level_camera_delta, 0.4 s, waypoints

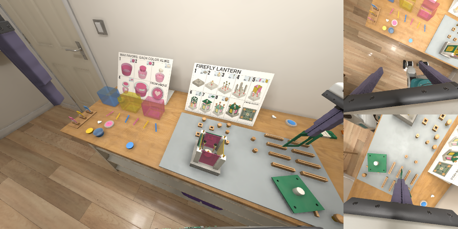R 511 343 245, -1 100 1, 0 -1 100, 1. L -300 139 169, 0 100 0, 98 0 22, 128. Base. Camera 542, 0 72 70, 100 0 0

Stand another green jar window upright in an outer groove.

R391468492499441504499 B500500500
